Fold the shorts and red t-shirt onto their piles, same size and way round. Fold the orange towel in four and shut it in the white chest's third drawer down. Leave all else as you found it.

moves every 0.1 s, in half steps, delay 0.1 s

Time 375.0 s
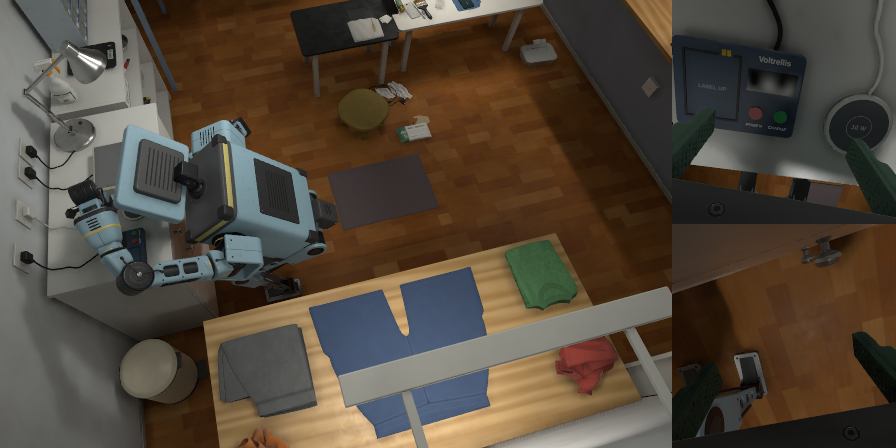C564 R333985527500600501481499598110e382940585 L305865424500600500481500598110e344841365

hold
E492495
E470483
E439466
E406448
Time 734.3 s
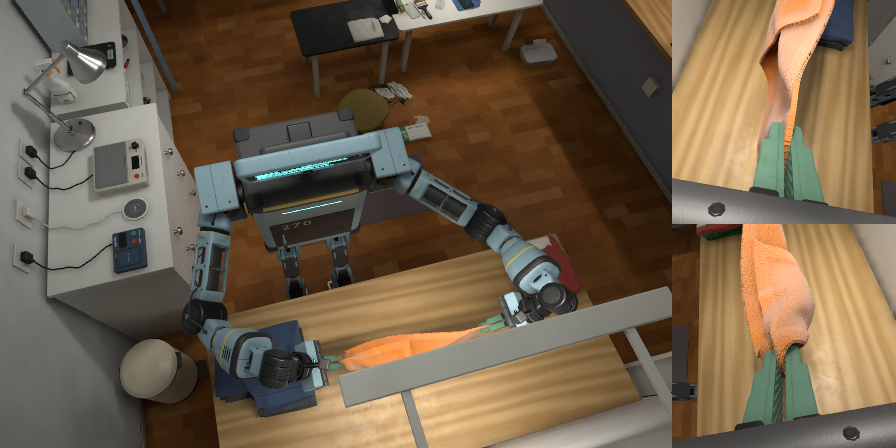C564 R505813297569570517524500403005e412811327 L600812321432571483476500597003e611803397

hold
hold
hold
hold
hold
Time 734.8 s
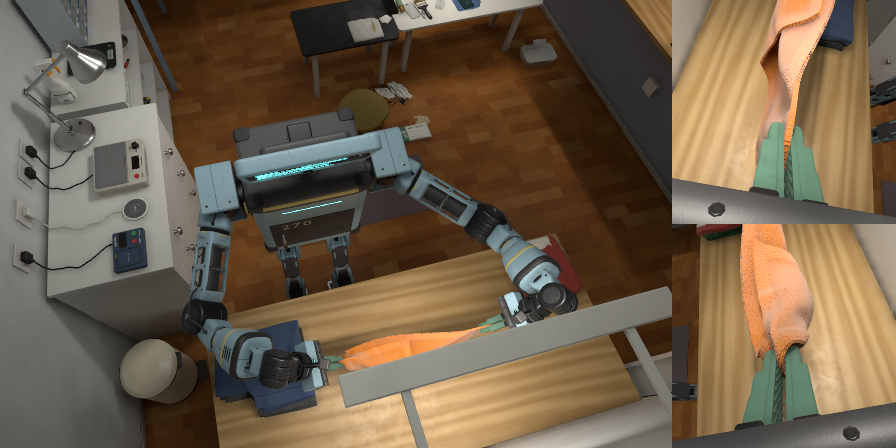C564 R505813297569570517524500403005e412811327 L600812321432571483476500597003e611803397

hold
hold
R500502502500500498500 L494488499e505486503
R501504502501500496500 L488474497500500502500e505478503
R499506504501500494500 L486466499e502480500
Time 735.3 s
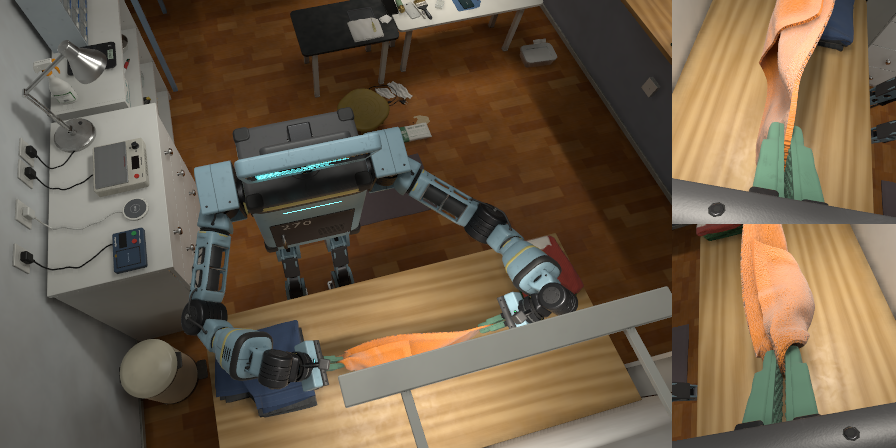C564 R505813298569570517524500403005e412811326 L599812321432571483476500597003e611802397

R499506506502498492500 L484462498500500502500
R499510506502498492500 L482460498
R501508504502500492500 L479456495499500504500
R501508504502500490500 L478452497
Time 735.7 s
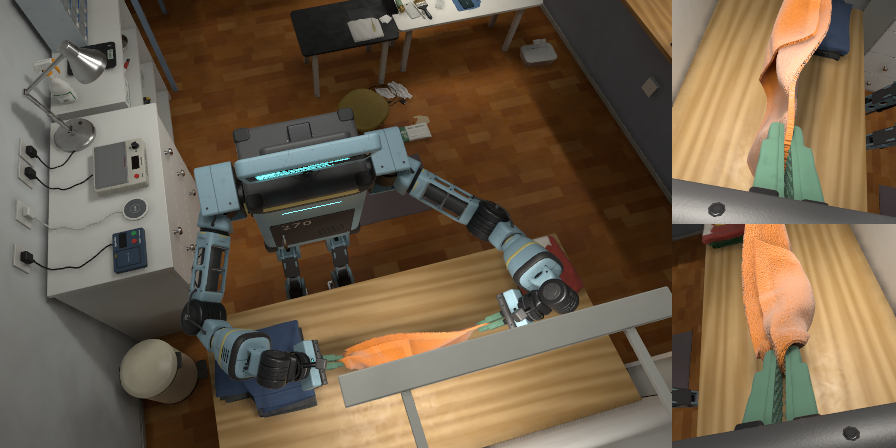C564 R505814299573566519525500403005e410814327 L596804321431570482475500597003e611798396

R500510506502500490500 L476452496500498502500
R500508506502500490500 L474448496499498504500e497470495
R500508506503500488500 L472448495e497464495
R500510506503500488500 L472446495499500504500
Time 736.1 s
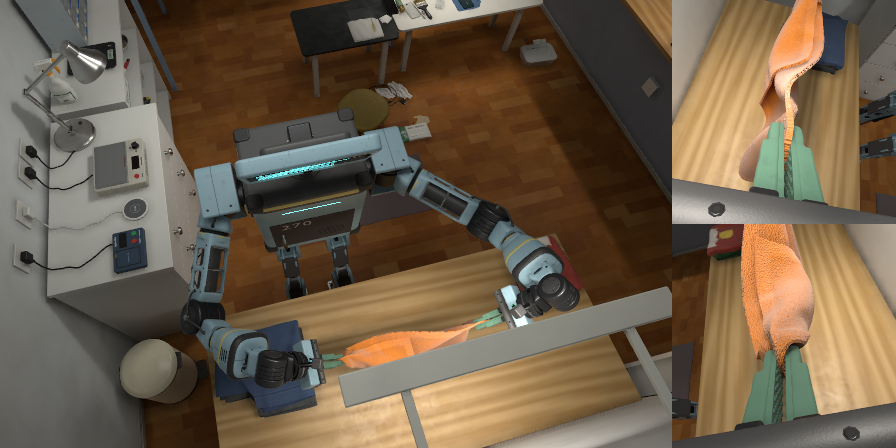C564 R506816300577561519525500403005e408819329 L591793320430568481474500597003e610794394

R500510506503500488500 L470446495
R500506506503500488500 L468442496499498504500
R500508506503500488500 L468442496499498504500
R502508507503500488500 L466442496499500504500
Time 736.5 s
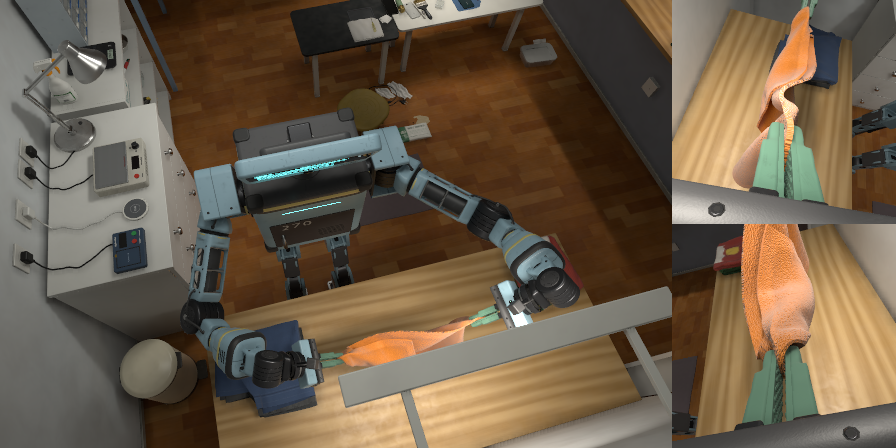C564 R506818301582553521524500403005e406824331 L585781319428567480473500596003e608788392

R502506507503500486500 L466442496499500504500
R502506507503500486500 L464442495499498504500
R503508505503500488500 L462442495499498504500
R505504505503500488500 L462442495499498504500
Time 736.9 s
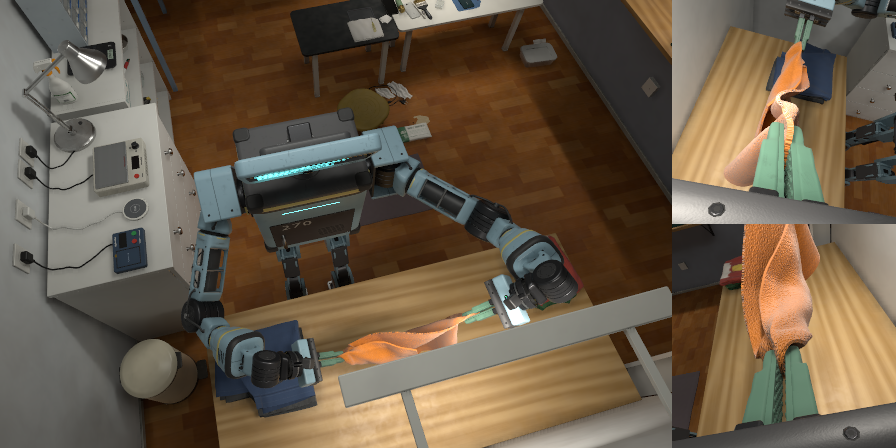C564 R506820303587545521524500403005e405829333 L577769318427565479472500596003e604782388

R506504508503498488500 L462444495499498506500
R508506508502498490500 L462444497499498506500e484468492
R513504507502500490500 L462446497499498506500
R515504508502500490500 L462448497499498506500
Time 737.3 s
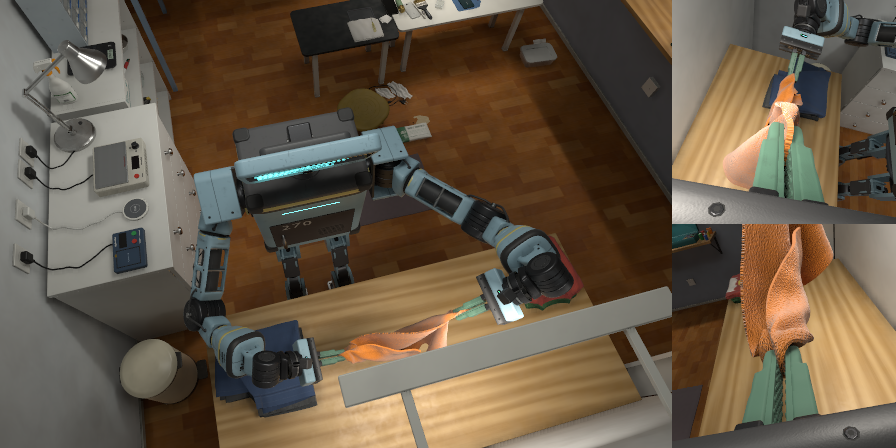C564 R508821304590537523525500403005e405834336 L569757317425562477471500596003e600775385

R516504508502500490500 L460450496499500506500
R519504507502500490500 L460450496497498505500
R520504509502500490500 L462452497497498505500
R520504509502500490500e509510506 L463456499499498506500
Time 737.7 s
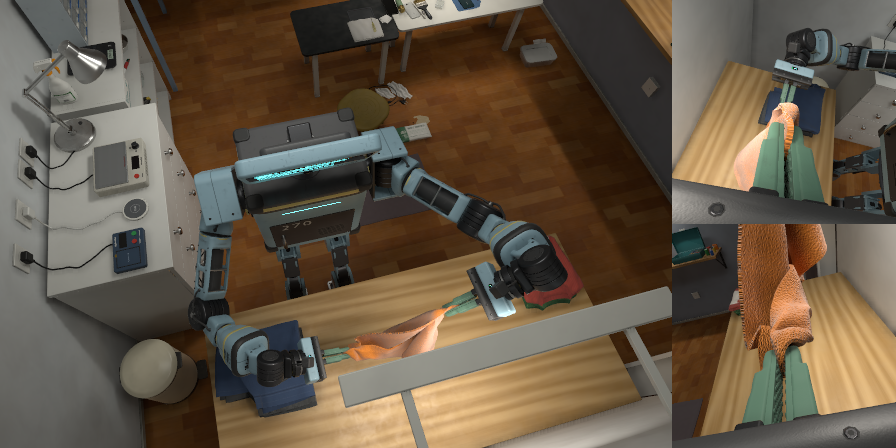C564 R511822306592530523525500403005e407837337 L560746316423559475469500595003e595769382

R520502509502500492500 L464456497499498506500
R519502507502500492500 L466460497499498506500
R519502507502500492500 L466464497
R517502504502500492500 L469466498499498504500
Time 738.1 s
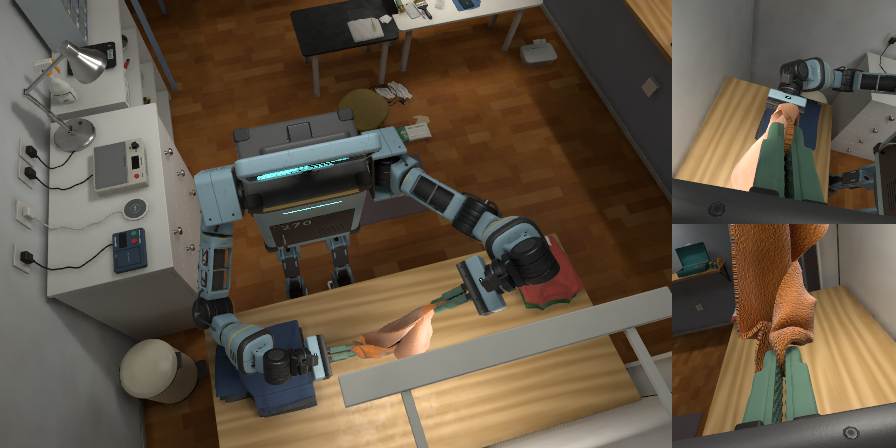C564 R516822307594524524524499403005e409840339 L553736315421556474468500595003e591764380

R517500506501500494500 L471466499
R515502506501500494500 L476472498499498504500
R513500505501500494500 L478476498
R508500502 L486486499
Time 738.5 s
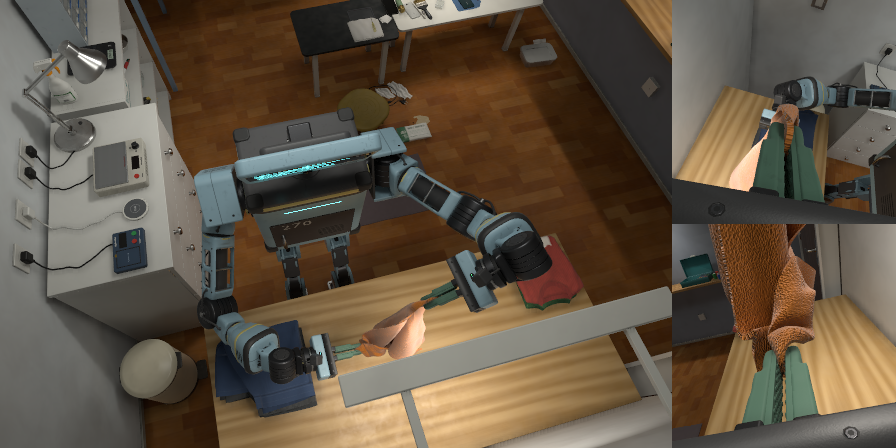C564 R519823309595519524524499403005e412842340 L546730315420554473467500594003e586760379

R504500501 L494494499498500501500
hold
hold
hold
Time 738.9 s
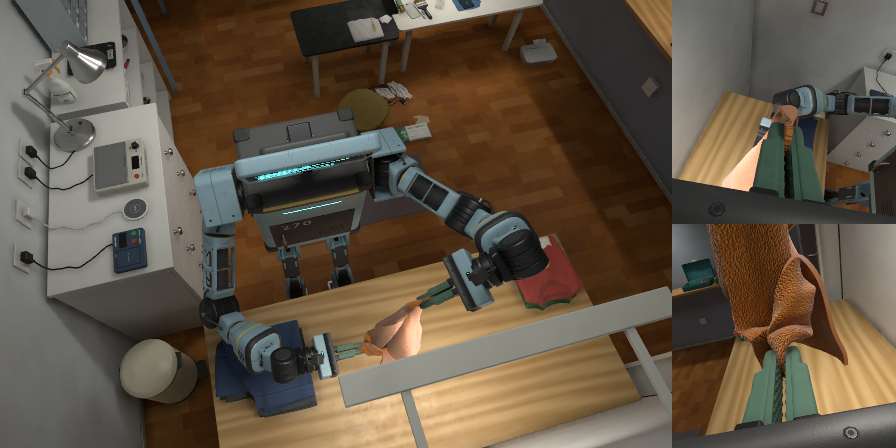C564 R520823309596518524524500403005e413843341 L544728315420553472467500594003e585759379

hold
hold
R500500500500498500535
hold
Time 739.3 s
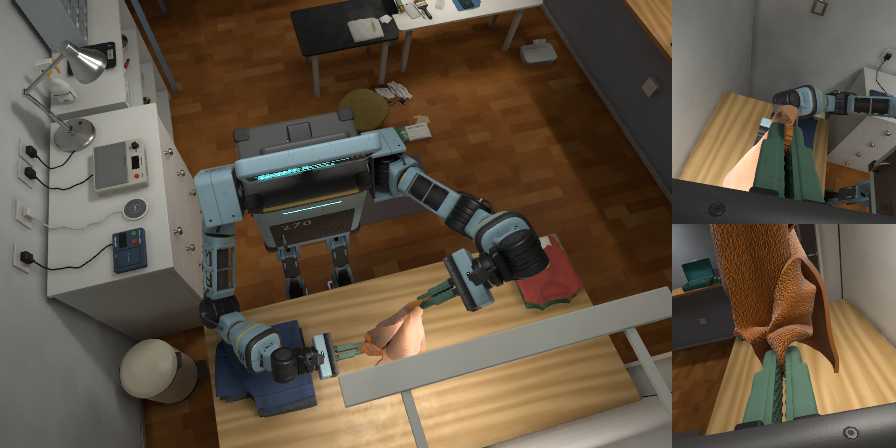C564 R520823309596518524524500403005e413843341 L545728315420553472467500594003e585759379

R500500500502500500500
hold
hold
hold
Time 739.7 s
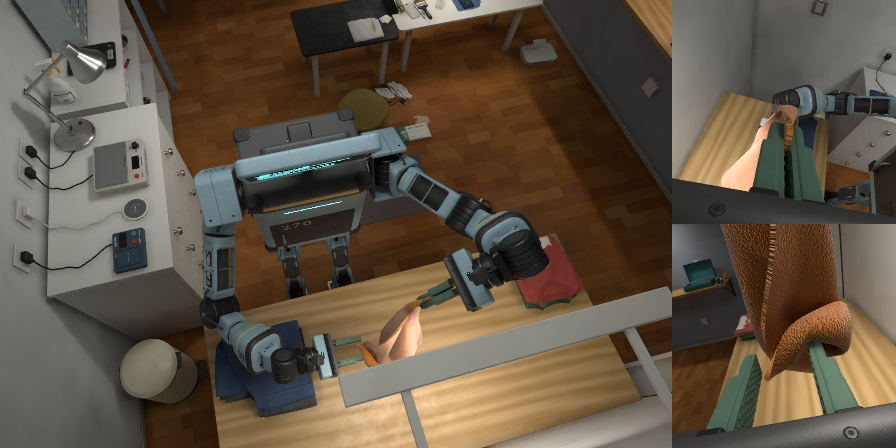C564 R520823309595518524525500403040e413843340 L545728315420553472467500594003e585759379

hold
hold
hold
hold
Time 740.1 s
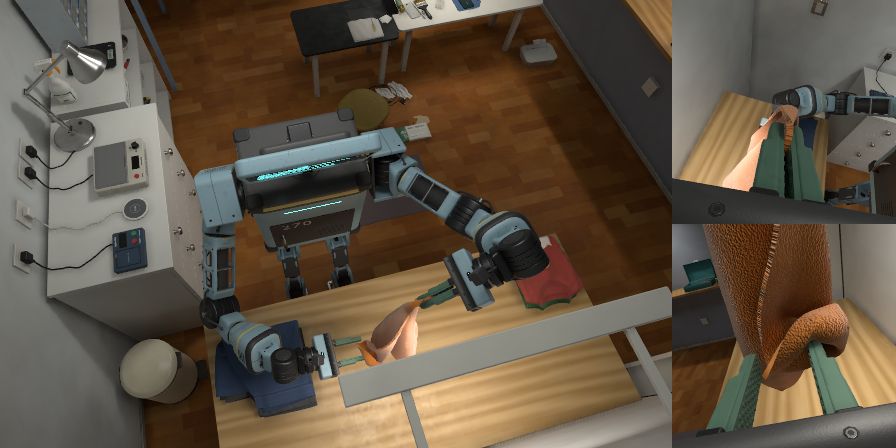C564 R520823309595518524525500403040e413843341 L545728315420553472467500594003e585759379

hold
hold
hold
R482504499
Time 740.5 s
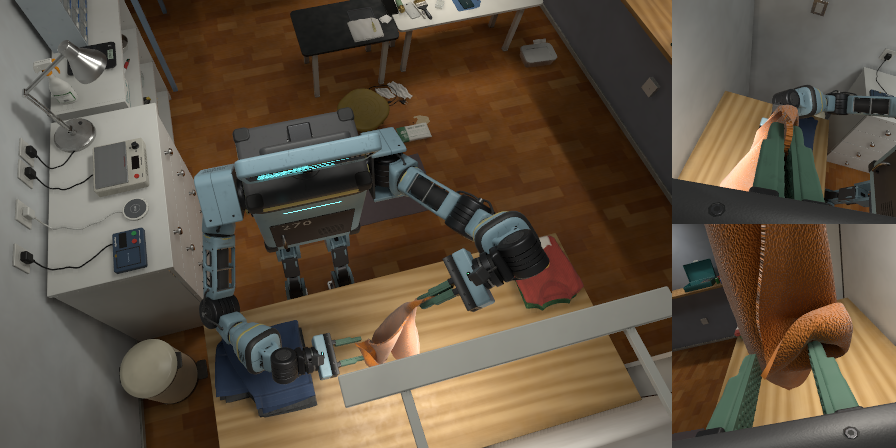C564 R520823309595518524525500403040e413843341 L545728315420553472467500594003e585759379

R464512497500500498504
R452518494501502496500
R446522493499502496500
R446528493499502496500
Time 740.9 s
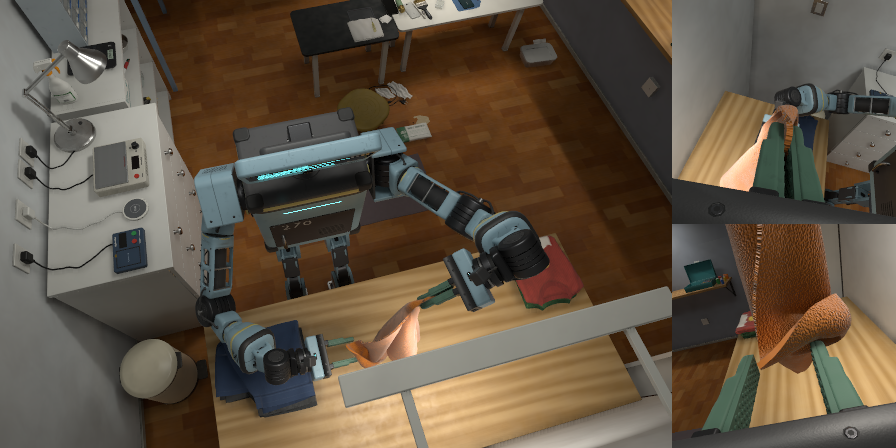C564 R514825308596516524524501403044e408845343 L545728315420553472467500594003e585759379

R446534493501502494505
R450540494501502494500
R456542493501502494500
R463546491501502494500
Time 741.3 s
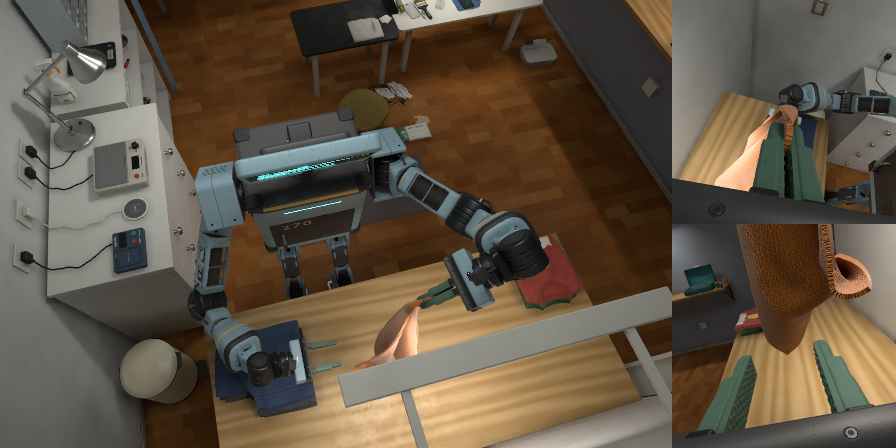C564 R502832307597513522522500403049e400850349 L545728315420553472467500594003e585759379

R471550493501502494500
R479554495501500494500
R483556496501500494500
R487556495501500494500e500514516
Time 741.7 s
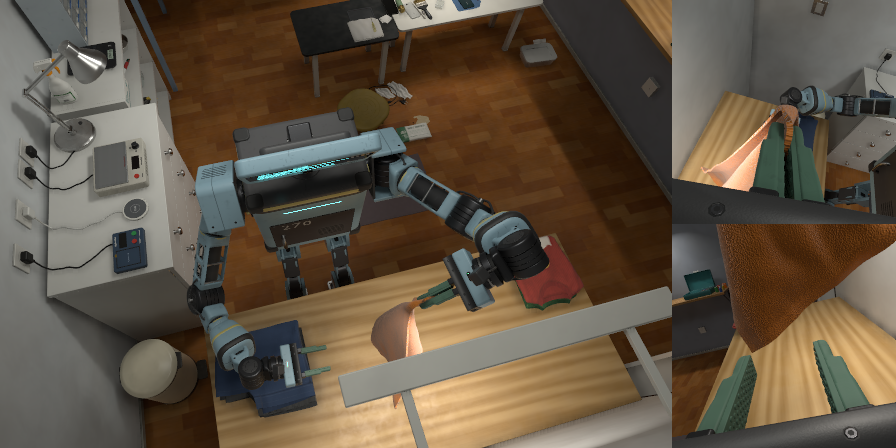C564 R496843306597508521521500402049e398855354 L545728315420553472467500594003e585759379

R488556497501500496500
R492550498501500496500
R496542499
R500524500
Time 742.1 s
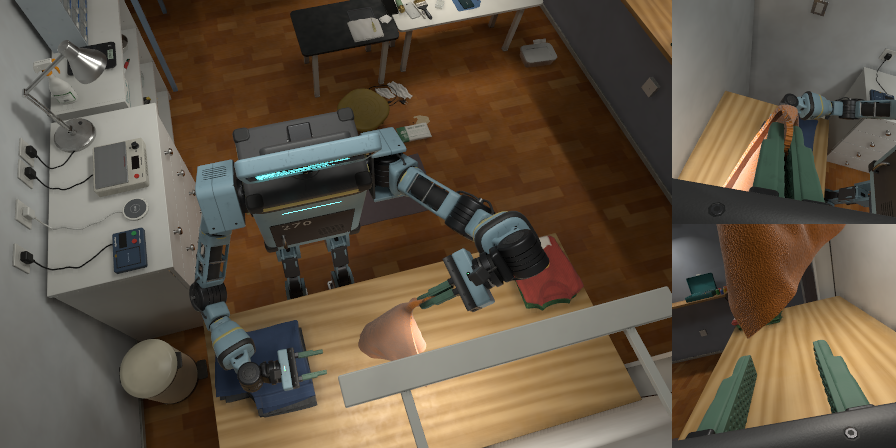C564 R493854305598504521521500402049e398858358 L545728315420553472467500594003e585759379

hold
hold
R500500500
hold
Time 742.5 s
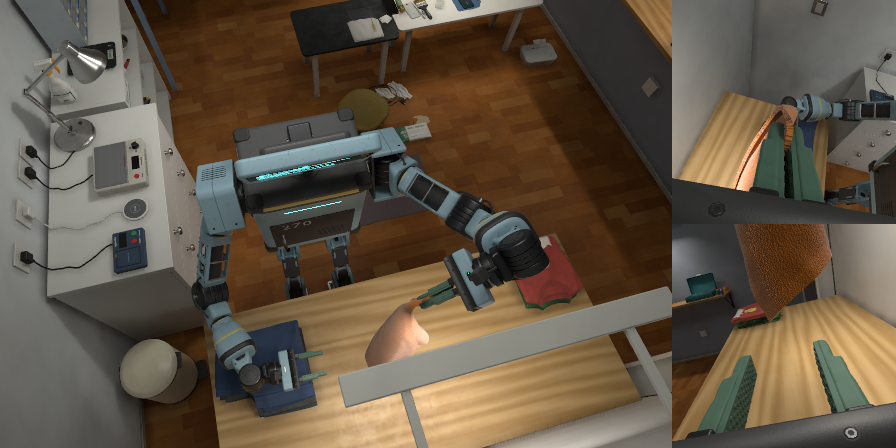C564 R493857305598504521521500402049e399859359 L545728315420553472467500594003e585759379

hold
hold
hold
hold
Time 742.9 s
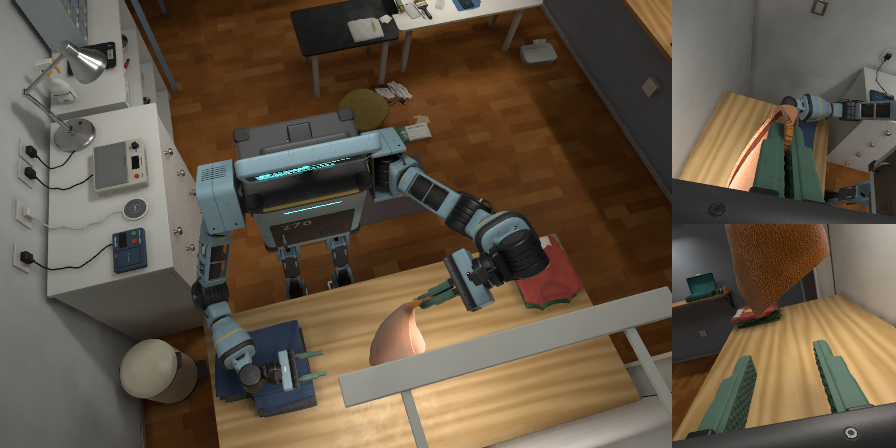C564 R493858305598504521521500402049e399858359 L545728315420553472467500594003e585759379

hold
hold
hold
hold
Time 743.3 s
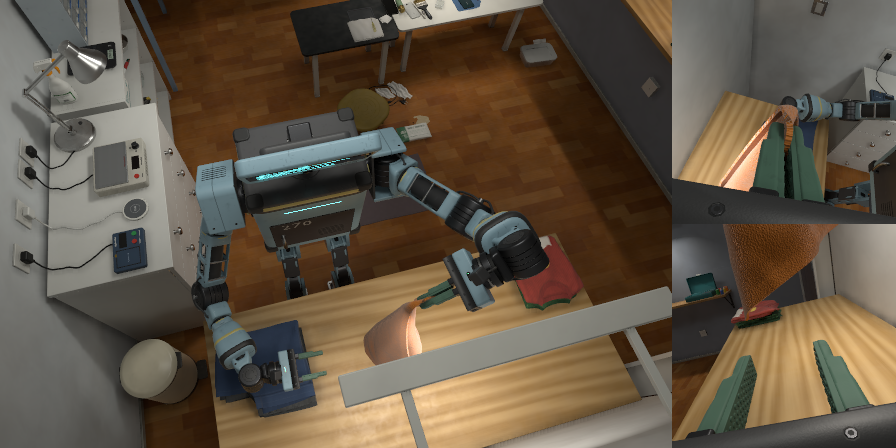C564 R493858305598504521521500402049e399858359 L545728315420553472467500594003e585759379

hold
hold
hold
hold
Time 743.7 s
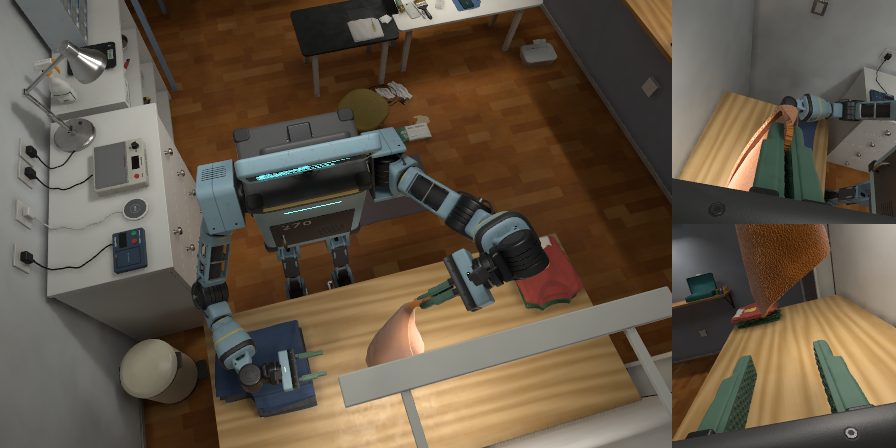C564 R493858305598504521521500402049e399858359 L545728315420553472467500594003e585759379

hold
hold
hold
hold
